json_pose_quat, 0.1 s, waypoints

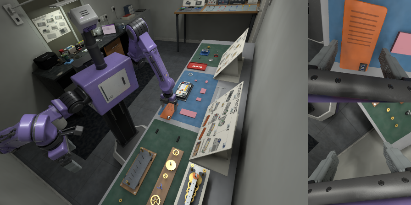R 369 -390 292, 0 0 -100, 97 -25 0, 94. L 364 206 39, 0 0 -100, 97 23 0, 87. Base. Camera 822 -306 801, -54 45 -71, 74 66 -14
{"right": {"position": [0.369, -0.390, 0.292], "rotation": [0.002, 0.791, 0.612, 0.000], "gripper": 0.094}, "left": {"position": [0.364, 0.206, 0.039], "rotation": [0.000, 0.621, 0.784, 0.001], "gripper": 0.087}, "base": [0.000, 0.000, 0.000]}

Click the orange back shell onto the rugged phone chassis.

{"right": {"position": [0.370, -0.390, 0.292]}, "left": {"position": [0.362, 0.203, 0.028], "rotation": [0.000, 0.625, 0.781, 0.001]}}
